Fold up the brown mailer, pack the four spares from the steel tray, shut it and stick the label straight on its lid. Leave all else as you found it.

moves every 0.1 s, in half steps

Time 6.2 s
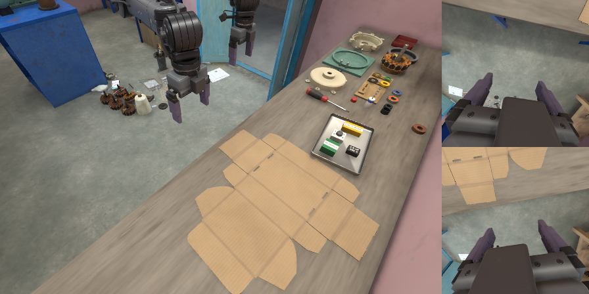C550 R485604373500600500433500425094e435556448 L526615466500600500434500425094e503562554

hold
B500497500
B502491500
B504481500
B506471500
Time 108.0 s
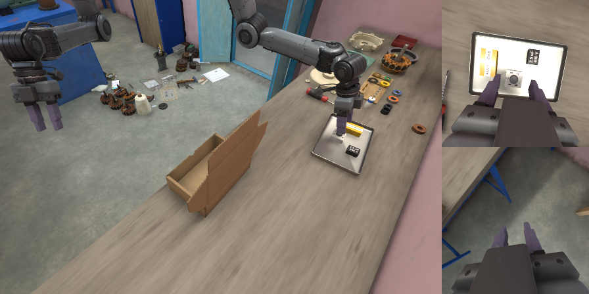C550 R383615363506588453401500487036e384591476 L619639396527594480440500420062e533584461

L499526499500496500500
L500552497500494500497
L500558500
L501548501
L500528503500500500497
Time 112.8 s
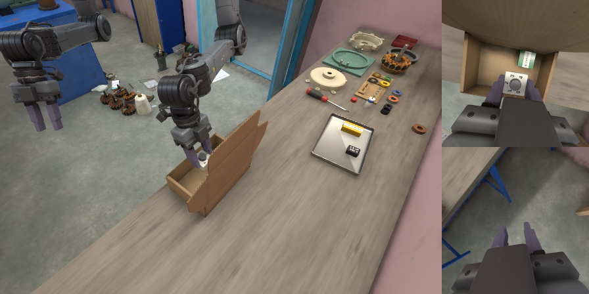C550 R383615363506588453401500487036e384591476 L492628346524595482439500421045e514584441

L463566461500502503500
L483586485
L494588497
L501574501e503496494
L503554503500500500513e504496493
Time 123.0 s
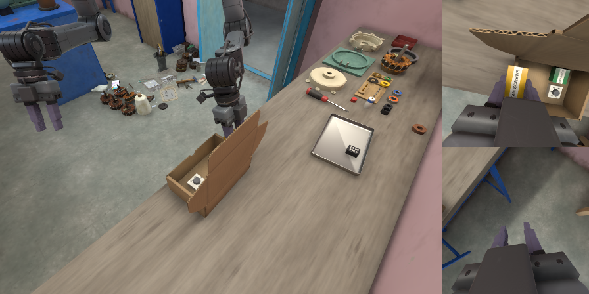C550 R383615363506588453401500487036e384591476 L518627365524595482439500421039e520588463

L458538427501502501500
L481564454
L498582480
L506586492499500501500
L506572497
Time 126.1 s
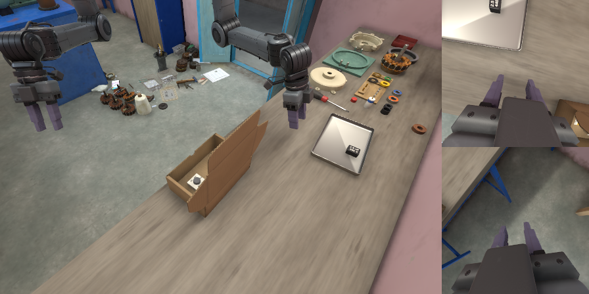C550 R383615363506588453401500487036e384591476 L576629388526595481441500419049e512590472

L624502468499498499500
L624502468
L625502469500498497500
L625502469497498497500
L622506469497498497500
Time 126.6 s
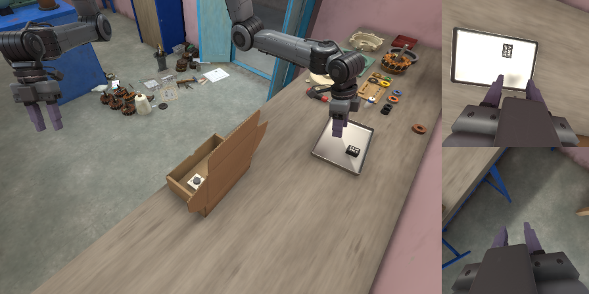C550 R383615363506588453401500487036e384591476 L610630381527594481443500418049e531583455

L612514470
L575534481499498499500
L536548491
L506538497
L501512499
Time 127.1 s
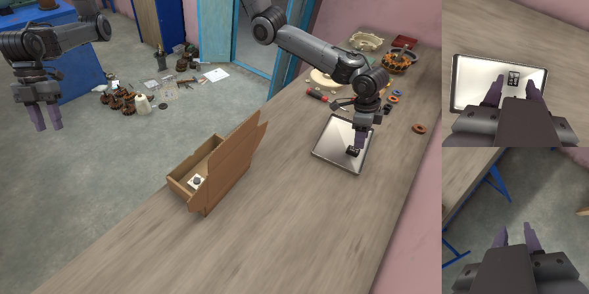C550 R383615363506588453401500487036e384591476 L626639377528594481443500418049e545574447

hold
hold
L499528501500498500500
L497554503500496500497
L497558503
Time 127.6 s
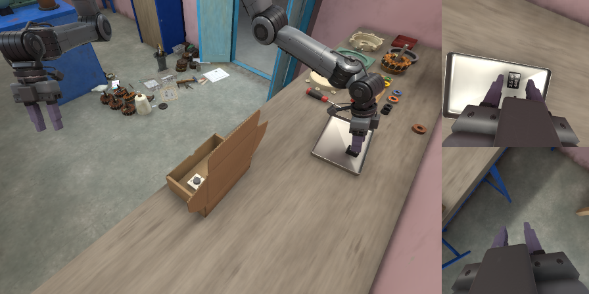C550 R383615363506588453401500487036e384591476 L627645377528594481445500417049e545573447

L501546501501498499500
L501528501
L500508500500500500497
hold
L500500500500500500497
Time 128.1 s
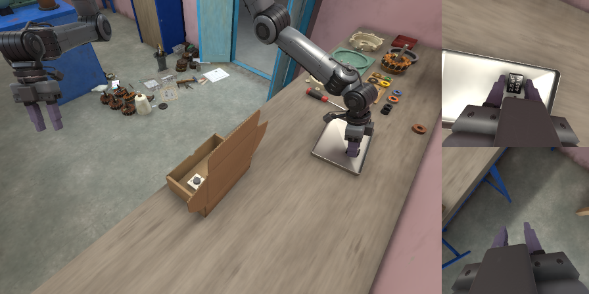C550 R383615363506588453401500487036e384591476 L627651378529594481445500416043e547572445

hold
L500500500500500500497
hold
L500500500500500500497
hold
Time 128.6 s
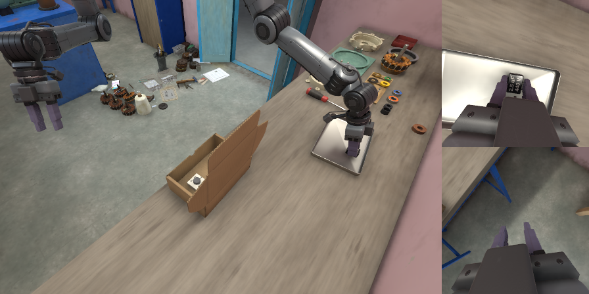C550 R383615363506588453401500487036e384591476 L627651377529594481445500416034e547572445

L500500500500500500497
hold
L500500500500500500497
hold
L500500500500500500497
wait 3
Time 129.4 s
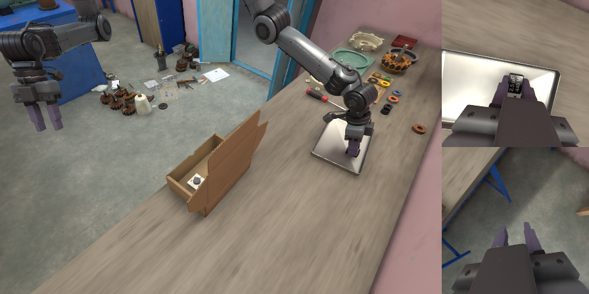C550 R383615363506588453401500487036e384591476 L627651377529594481445500416029e547572445

L500464500e500506514
L496430498
L482420504
L457430510
L423452518501502501500
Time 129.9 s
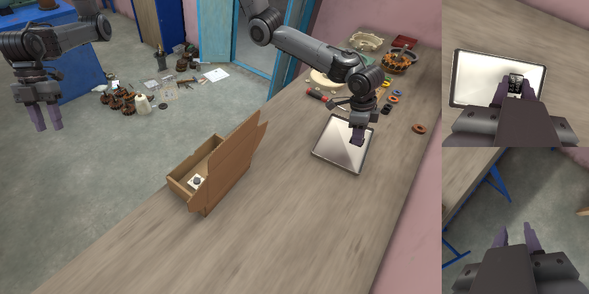C550 R384615363506588453401500487036e384591476 L622635378529594481445500416029e541577451

L396476522
L383490526500502503500
L383492526
L385492524501502501500
L385492524
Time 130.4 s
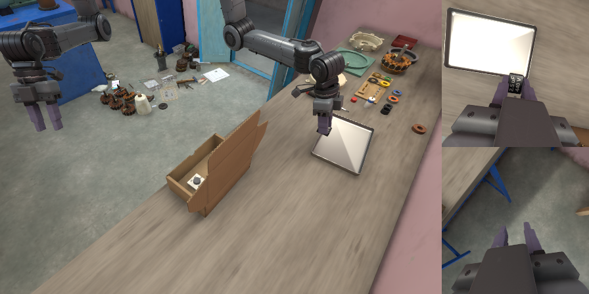C550 R383615363506588453401500487036e384591476 L592631385528594481444500417029e521588465

L382494524501502501500
L382494524
L382492524501502501500
L383492523501504501500
L382494518
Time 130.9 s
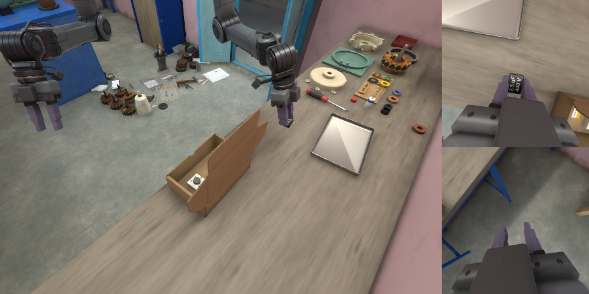C550 R383615363506588453401500487036e384591476 L560628391527595482442501418029e511589484

L382494510500502503500
L383494493500502503500
L385496472500504503500e538496488
L392498451e532504453
L398498434503502503500e523506426
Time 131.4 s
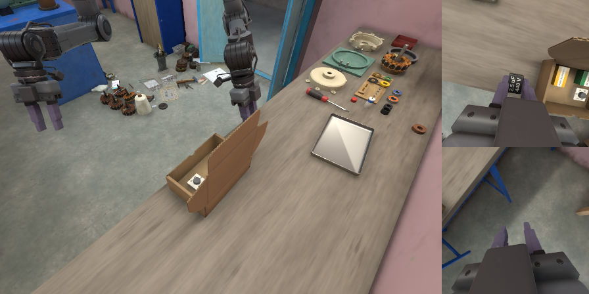C550 R384615363506588453401500487036e384591476 L529627387526595481440500420029e521587487

L404498426503504503500e511506410
L407500423e495506405
L408506424500502503500e485504406
L415514429500502503500e478498413
L440540449
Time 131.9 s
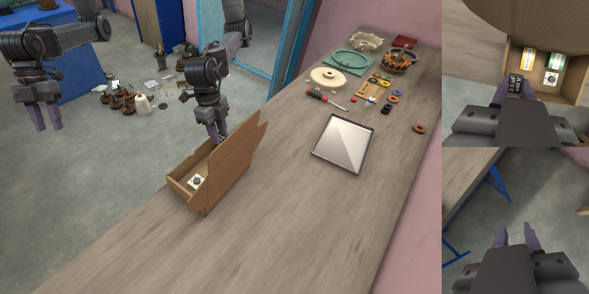C550 R383615363506588453401500487036e384591476 L504628367524596482439500421029e520588461

L468566472
L487580493
L497582500
L501570501
L501552501500502500513
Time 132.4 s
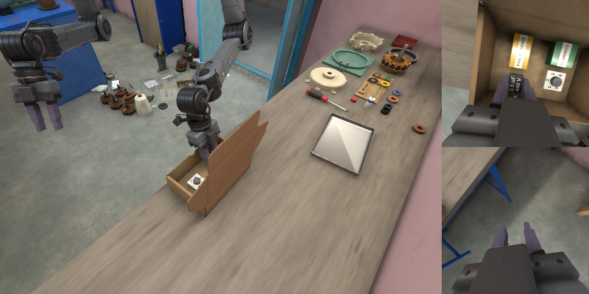C550 R383615363506588453401500487036e384591476 L500648363523596482439500421029e521587456

L500528500
hold
hold
hold
hold
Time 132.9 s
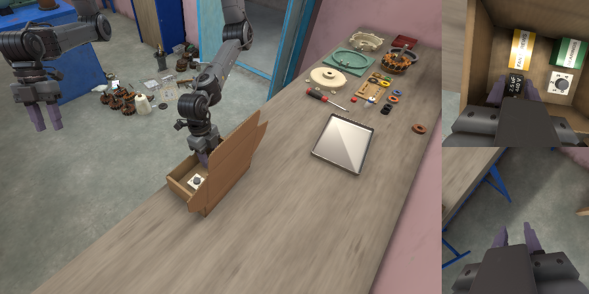C550 R383615363506588453401500487036e384591476 L500652363523596482438500421042e521587456

hold
L500500500
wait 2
L494464506
L491426508
L498412507497500497500
L511412503494500494500
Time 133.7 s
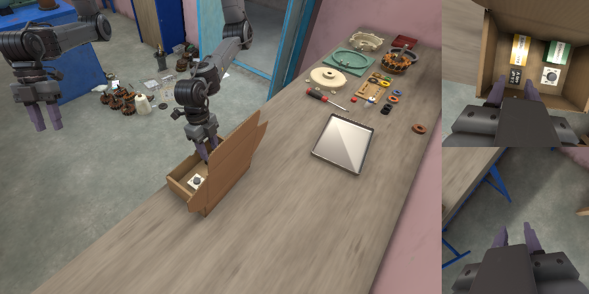C550 R383615363506588453401500487036e384591476 L499639364524595481438500421042e521587458

L528412498492500488500
L538418494489500486500
L526448495493500490500
hold
hold
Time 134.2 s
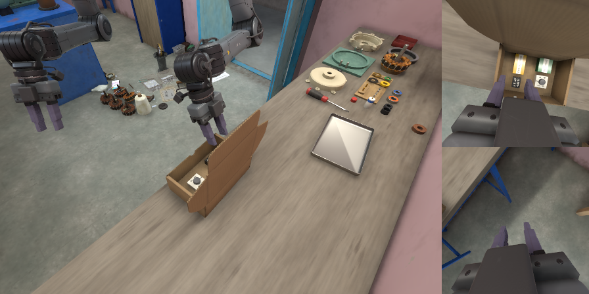C550 R384615363506588453401500487036e384591476 L505622364532592475438500422042e529584457

hold
L501500499
B501497505
B503493514
B505488524
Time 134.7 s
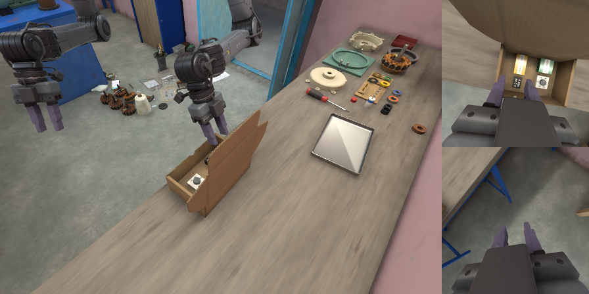C550 R385615362507588453401500485036e383591475 L506623364532592476440500420042e528584458

B508484533
B510479543
B511475551
B513472558
B515469564
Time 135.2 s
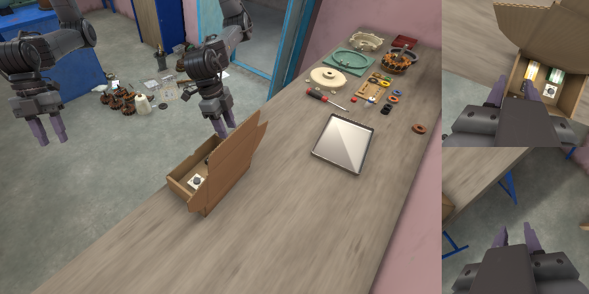C550 R394615349515588455405500469036e374591460 L514623372536592482454500411042e519585468

B517467570
B518465574
B519463576
B519462579
B519462580
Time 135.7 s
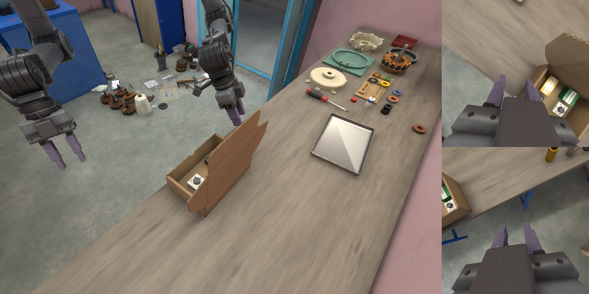C550 R415615332527588461418500443036e364591432 L523623388539592492481500402042e502585482

B519462579
B518463577
B518465573
B517467569
B515469564
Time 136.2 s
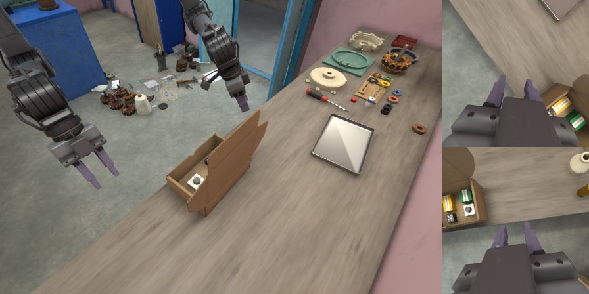C550 R441615321537588471437500422036e363591403 L528623406540592504510500400042e481585490

B513472558
B511476550
B509480542
B507484533
B505489523
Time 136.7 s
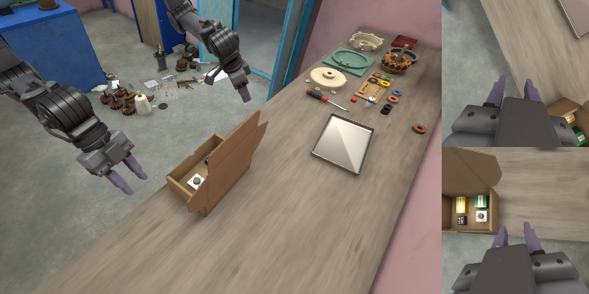C550 R458615319542588478453500412036e366591385 L528623417539592511528500404042e466585491

B503494513
hold
hold
hold
hold
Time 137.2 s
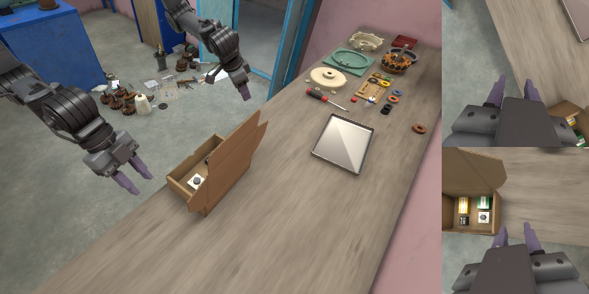C550 R460615319542588479455500411036e367591383 L528623419538592512530500405042e465584492

hold
hold
R514484512490484501504 L489500483497518494494
R528470526480470502509 L477502464495538489489
R532464530476464501500 L473502460493544484500
R532464528476462501509 L474502458493544484484
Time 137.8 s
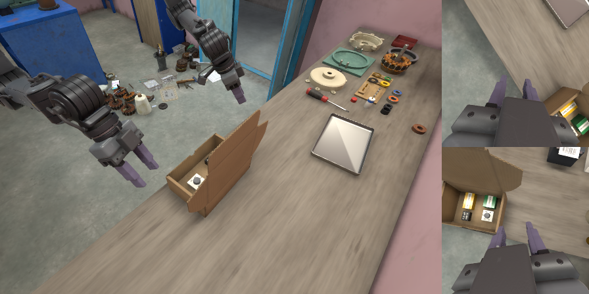C550 R465610323546586476472489405045e364591378 L524623413547588500508496400031e467583497

R533464529477464502500 L474500458493544484500
R533464529477464502505 L476500457493544487495
R535464528476464501500 L473500457493546487500
R533466526476464501505 L471502458492546486495
R536466523477464502500 L474502458492544486500
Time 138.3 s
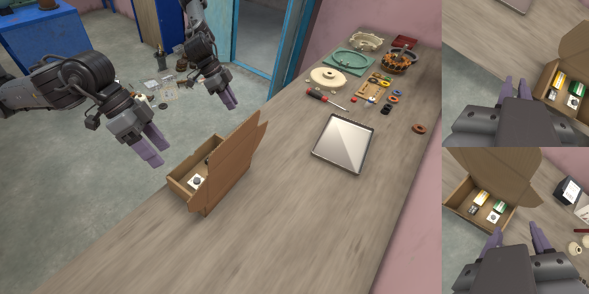C550 R474600331553581474506466406059e365590369 L517623401553580473465492407016e479573506

R539466521477464502503 L475502460493544487495
R542464515477464502500 L474502458493544487500
R542466509477464502500 L473502460493544487497e532472502
R547468502476464501500 L474502461493544484500
R552470497476464501500 L474500458493544484493
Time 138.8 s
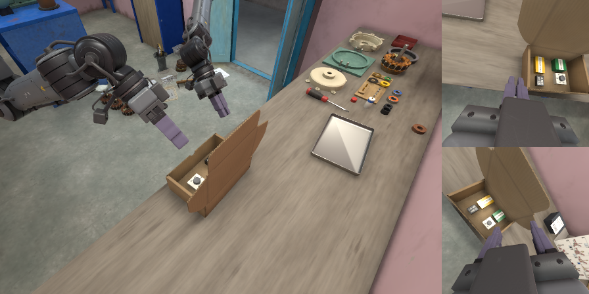C550 R485591334560576476536447424062e374588365 L510624390547571447429495430007e489565507

R553472488477466502500 L473504457493544487500
R554472484480468502500 L478510457493542487500
R556472483480468502500 L489528466496530490500
R550476486482470501500 L499540473497516494500
R529486489489482500500 L500530486
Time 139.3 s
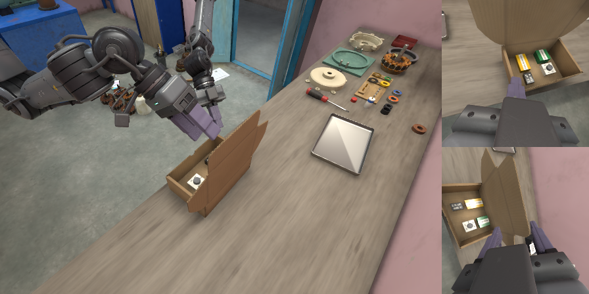C550 R500583331565573480558435450062e390584362 L506629380535564432411500455000e490566504

R509496497 L499510496
hold
hold
R514516495500500500500 L501508499
R530532491 L500516500
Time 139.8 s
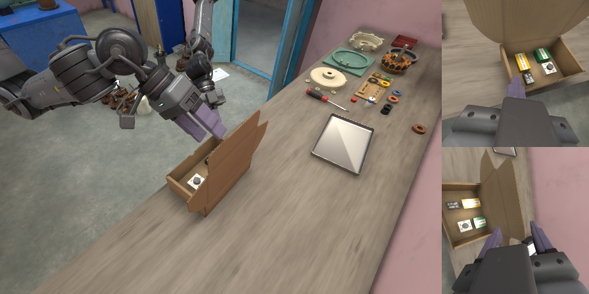C550 R503584330566573481559434453062e390583360 L506631379534564431410500456000e490567503

R534536489 L499520499
R530534491500500500466 L500518500
R513528499499500499500 L499510501
R496518507497500497460
R484516512497500497460
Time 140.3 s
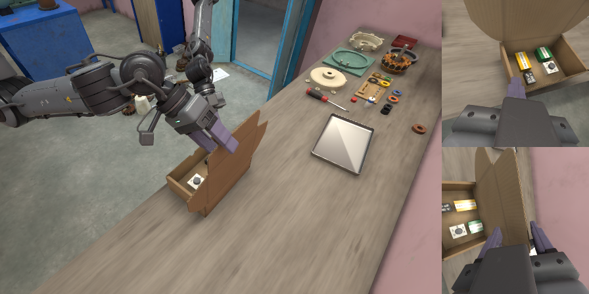C550 R508593329567572480558433454058e388581352 L506634379534563431410500455000e489567502

R484516512496500496460 L497510503
R484522512497498497467
R487524510497498497490
R514522489495500491490
R539518468490500487494
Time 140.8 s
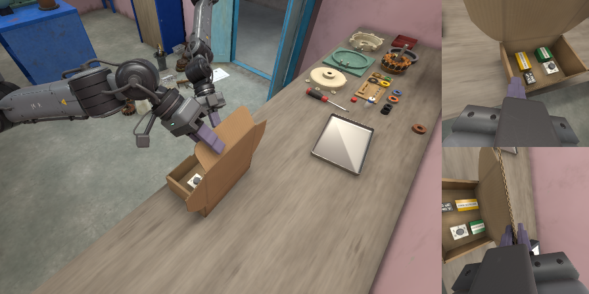C550 R507596330570568478555429456019e381582348 L506634379535563431411500455000e489568502

R537516470482500478481
R522518482477500470500e467488460
R512516486473500465500e468496475
R513512485471502464500
R515518483473502465500
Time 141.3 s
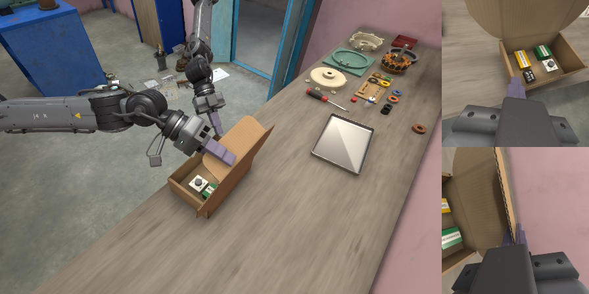C550 R514600325585540466533409474006e376579339 L506634379535563431410500455000e489568502

R514522486474500467500
R512528486474500467500
R510532488475502468500
R510538488478502471500
R504536493481502477500
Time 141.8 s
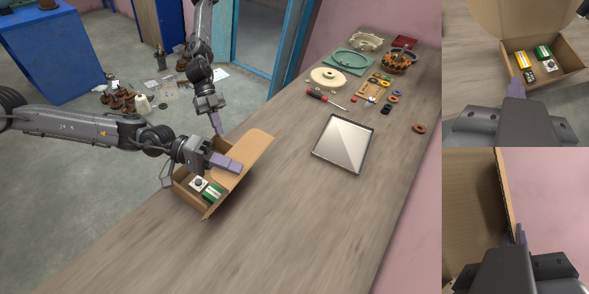C550 R519603321592499461499400500006e383580346 L506634379534563431410500455000e489568502

R476516515497502497500e490504504
R445494538512502519500e434506474
R427488553519502526500e414508474
R424490556518500522500
R425498558
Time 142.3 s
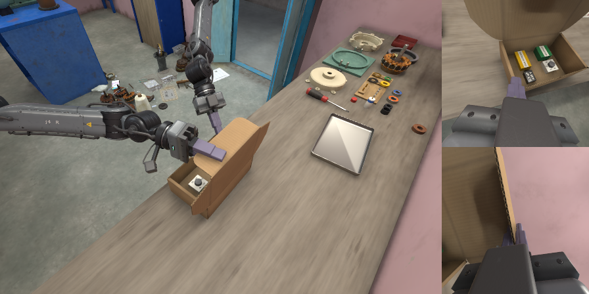C550 R506600330591509460507400494006e370582343 L506634379534563431410500456000e489568502

R431504555501500501524
R455502537
R484500515
hold
L499508501
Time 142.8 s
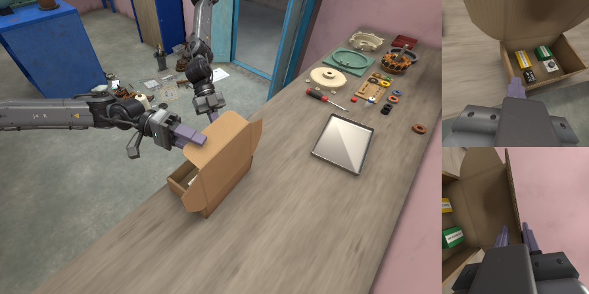C550 R497600337591510460508401494031e361583345 L506634379534563431410500455000e489568502

hold
hold
hold
R461498517
R427492528506500500500 L499504501501500501510
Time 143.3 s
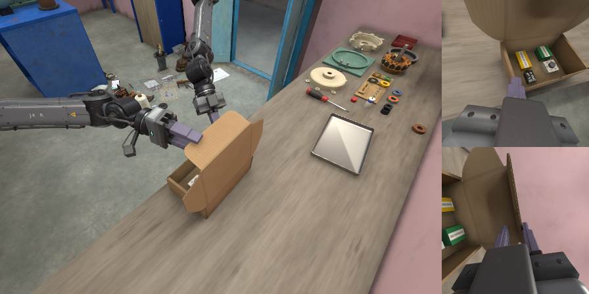C550 R492600340591510461508401493031e359583345 L507634379534563431410500456000e489568502

R423486507528500503500 L501478504501502501506e514484506
R444478473549502505508 L511450506500504500520e525470515
R463482450559502507500 L535442502497510497500
R469498444562502507518 L547454505496516496535
R467510440562502507500 L549464508494520494500
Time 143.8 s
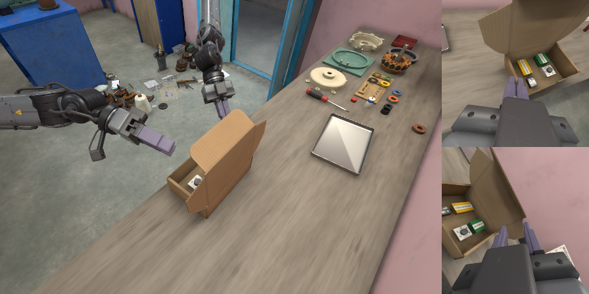C550 R478597330590533470513416447043e342575334 L513623381529561427407501464013e494560506

R472518439562500507523e463440435 L551466510494522494540
R479522437562500507500e477444441 L552468505496522496535
R489526439563502509500 L552470500494520497525
R504532449563502509500 L550472488493520496500
R522540457563502509500 L549478478494520494500
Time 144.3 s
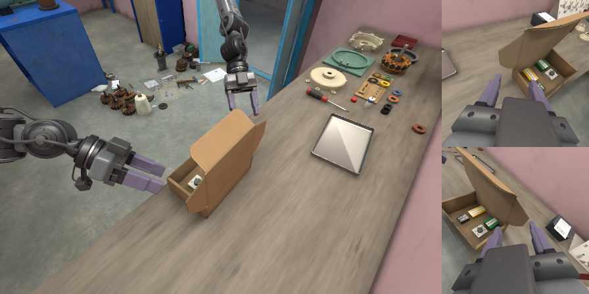C550 R475604315586550494516460410059e338564321 L527614380516556419402504483060e500552508

R543548461563502509500 L546484461496520496500
R553548469558502508500 L541488456496518496500
R537528484535500505500 L525492471497510497500
R511510497 L507498490
R496506504501500501500 L496504501
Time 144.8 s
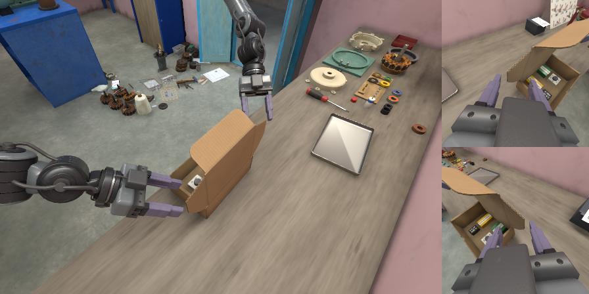C550 R484612309584554511517494402059e353566320 L534612373509554416400507493060e504552499

R496502501 L497502503500500500500
R501498499
hold
hold
L497502500
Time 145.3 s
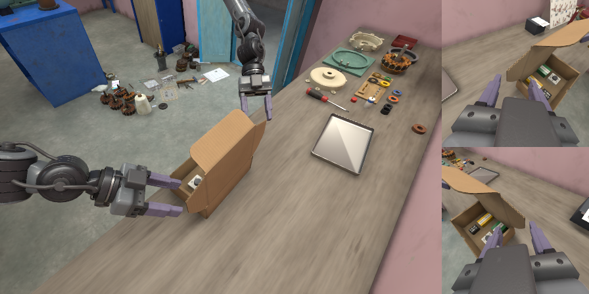C550 R484612309584554511517494402059e353566320 L534612373509554416400507493060e504552500

hold
L500502500
hold
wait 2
R520510498501500501500 L503510480501500501500
R538520497503500503500 L508520462504500504500
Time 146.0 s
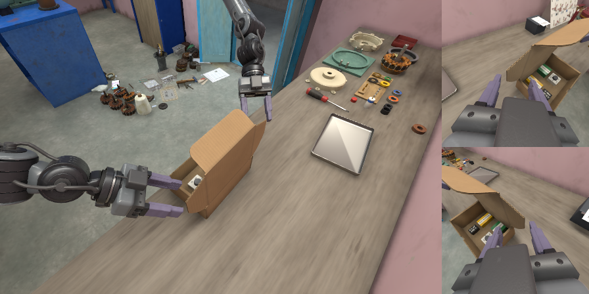C550 R485613309583554511517494402059e355566320 L534614372509554417400506493060e504553498

R548522495504500504500 L511522451503500506500
R542522498503500506469 L510522455503500506468
R521516508 L495518477503498503500
R497508517501504501460 L483506497500496500460
R487506524503506500460 L474506508500494500460
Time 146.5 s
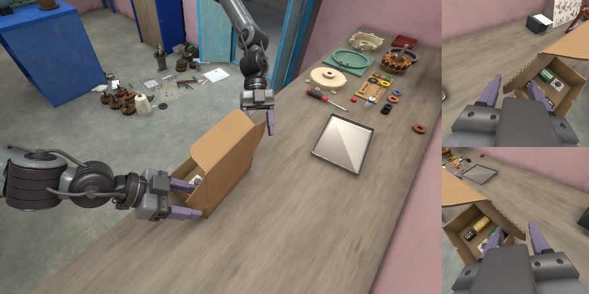C550 R493618310582556511516497401048e364568322 L535618363508556418400503492060e504556488

R487504524500504500464 L474504508500494500460
R491502525500504500500 L474502502500496500466
R497500528501506499500 L469500496500496500500e496504507
R500500520499516499500 L478500494500484500500e490510507
R503500514499528499488 L486500494497472500487e483520508
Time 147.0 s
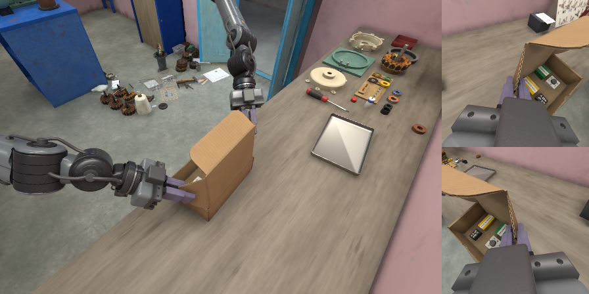C550 R490618315582556504507497400012e358571325 L529619365516557419401503483013e502558492

R503500514501534499500 L485500495497468500500
R503502514501534499500 L487500495499466501500
R503502514501532499500 L489500494499466501500
R504502513501532499500 L490500493499468501500
R504500513501532499500 L492500491499468501500
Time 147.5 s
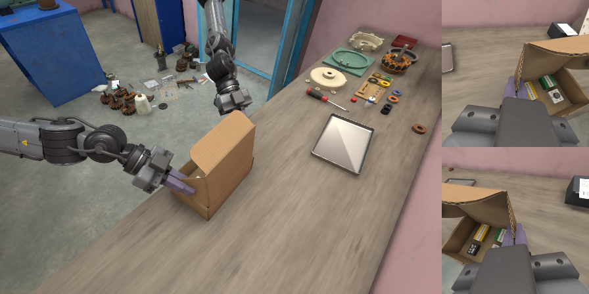C550 R490618318580556478475498403006e357578335 L526619364540556427412502453006e495565491

R505500511501532499500 L492500491499468501500
R505500511501532499500e523516530 L492500491497468500500
R505502511501532499500 L492500491497468500500
R507502510500532497500 L492500491497468500500
R507502510500530497500 L493500493497468500500
